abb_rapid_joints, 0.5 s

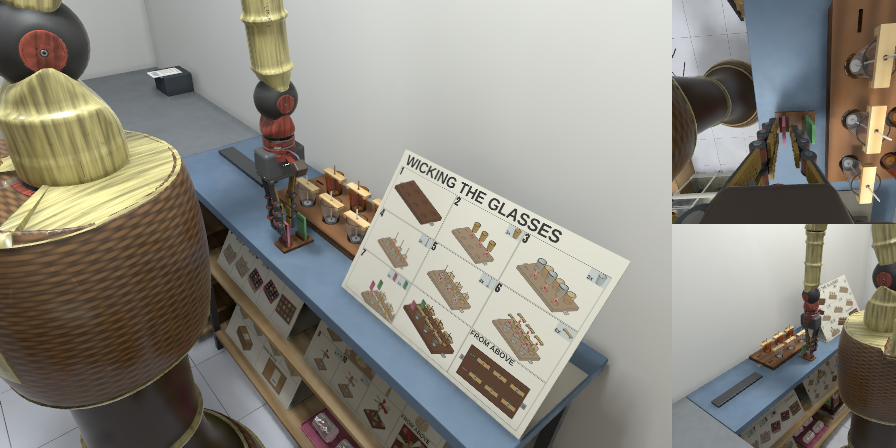R joints 19 14 54 107 1 5 -93, 369 -117 69, 0 0 -100, 96 -29 0, 18. Torso joints 363. Camera -273 -730 666, 66 49 -57, 60 -80 1
MoveAbsJ [19.2,14.2,53.8,107.0,1.1,4.7,-93.2], vmax, fine, tool0;
g_MoveTo 18.2;
Set_torso [362.8];

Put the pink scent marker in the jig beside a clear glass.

MoveAbsJ [19.4,14.5,53.9,106.8,0.9,4.5,-93.1], vmax, fine, tool0;
g_MoveTo 0.2;
